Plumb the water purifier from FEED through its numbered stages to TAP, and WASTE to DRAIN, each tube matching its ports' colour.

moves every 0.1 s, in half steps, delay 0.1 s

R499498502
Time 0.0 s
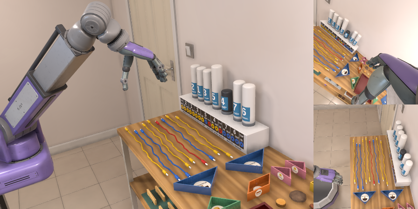C521 R482567465500600500590500544093t515490622i521603619m504605623r487605619l472601598e442532460

R500494500
R500480500e499480497
R498462499e498462499
R497446501e500448500
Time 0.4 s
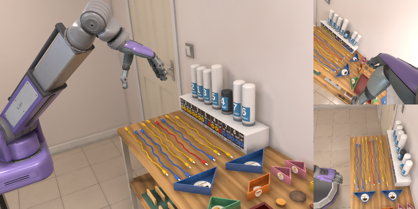C521 R482565465500600500590500544093t515490622i521603619m504605623r487605619l472601598e442530460

R499442502e500444500
R499444502e500446500
R500452500e500452500
R500470500e498468499
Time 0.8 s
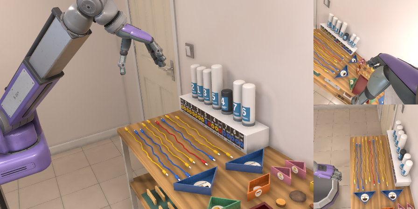C521 R482554465500600500590500544093t515490622i521603619m504605623r487605619l472601598e442520460

hold
R499498502
hold
hold
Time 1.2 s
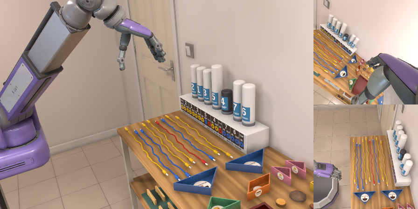C521 R482552465500600500590500544093t515490622i521603619m504605623r487605619l472602598e442516460

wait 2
Ri499500500m500496501r500499500
Ri497500500m500479500r500485503l500495503
Ri496500500m501449487r500456498l502473507
Ri495500500m502442471r503435474l506447497
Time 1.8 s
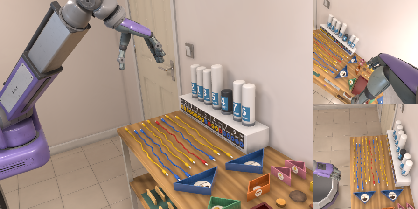C521 R482552465500600500590500544088t515490622i519603619m504583623r487589622l472594602e442516460

Rm502456469r504443459l509441476
Rr503469465l507459470
Rr502490479l505482476
Rm500496493r500498494l502495491
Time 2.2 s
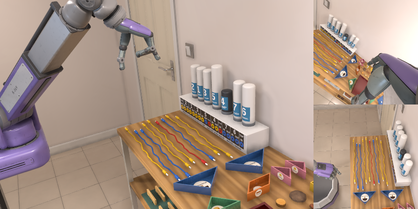C521 R482552465500600500590500544066t515490622i515603619m506539592r491532583l480535578e442516460

Rt500501500i500499500r500499495l502497493
R498504510t500505500i500496501r500500497
R500514523t500508500i500493502l502499496
R503530548502500501500t500511500i500491503
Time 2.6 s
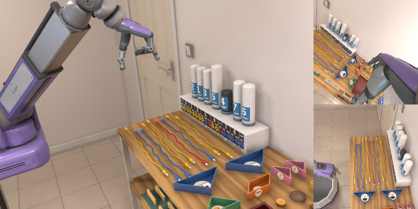C521 R482553466500600500590500544058t515494622i515600620m506536587r491531579l481532571e441517461

R505546570t500510499i500490502
R508562593504500501500t500511494i500489495
R508572608504500501500t500511488i500489489
R510576615506500502500t500510487i501489484
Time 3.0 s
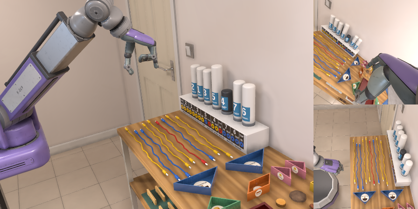C521 R484564482499600502590500544037t515509617i515586617m506536587r491532578l482532571e442527475

R509578619506500502500t501509490i501490488
R509578617506500502500t501509493i501490493
R509580617506500502500t501510495i501490498
R509580617t501510497
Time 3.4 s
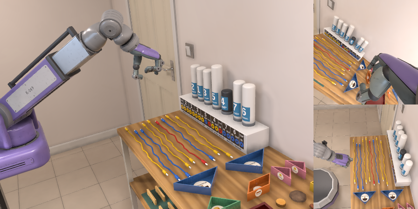C521 R486579505497600505590501544019t516520605i517573605m506536587r491532578l482532571e443541493

R509578619506502502500t501508499i501495500
R509578617t501503500i501495500
R509578617506500500500t500501500
R509580617506500500500t500501500
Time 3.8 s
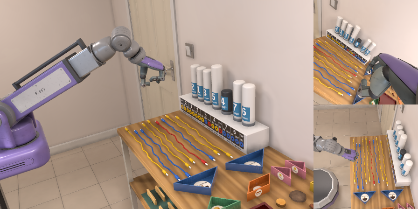C521 R487593525496600507590501543010t517527604i518568605m506536587r491532578l482532571e443551506

R510578615506500500500t500502500
R509578617506500502500t500502498i500496498m500500499r500500499l501500499
R509578617506500502500t500500499i499500500l501500500
R509578617t500501500
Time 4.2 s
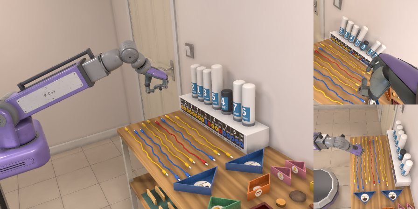C521 R489608547494599510590501544006t517529604i518564605m506536587r491532578l482532571e444565523

R511580618506502500500i500502501
R512580616506502500500i500501500m500500501
R510580615506500502500
R510578615506500502500
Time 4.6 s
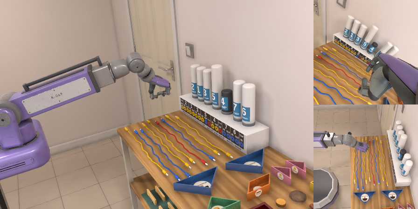C521 R491625572493599514590501543006t517530604i518566605m506536587r491532578l482532571e447581545

R511578618506500500500
R512578616506500500500
R512578616506500500500
R512578616506502502500
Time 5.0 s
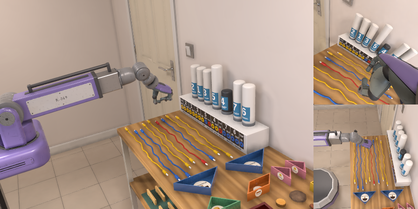C521 R493641595492598517590500543006t517530604i518566605m506536587r491532578l482532571e450593562

R512580616506502502500
R512580616506500502500
R512578616506500500500
R512578616506500500500
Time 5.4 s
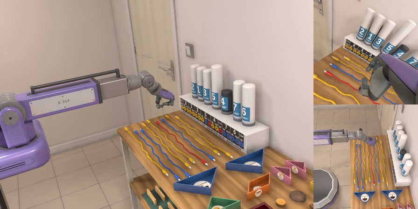C521 R495656617490598519590501543006t517530604i518566605m506536587r491532578l482532571e454606580

R510578615506502500500
R511576613506502502500
R512574609
R513566597506500502500
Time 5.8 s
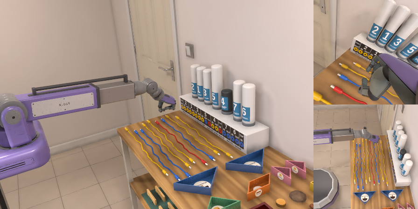C521 R496669637489597522591501542006t517530604i518566605m506536587r491532578l482532571e457616595

R509556583
R508540559504500500500
R505524538
R502510518
